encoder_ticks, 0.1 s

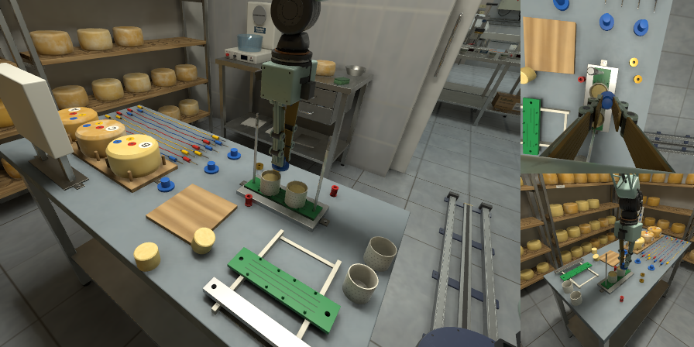R joints -12 42 97 -1 41 12, 821 161 136, -1 -1 -100, 0 -100 1, 25. Torso joints 164. Base. Camera 529 717 496, 45 -70 -56, -82 -57 6
1915,2529,3153,2040,2517,2186,25,164,0,0,2048

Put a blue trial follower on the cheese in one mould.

1902,2539,3135,2051,2517,2190,20,164,0,0,2048
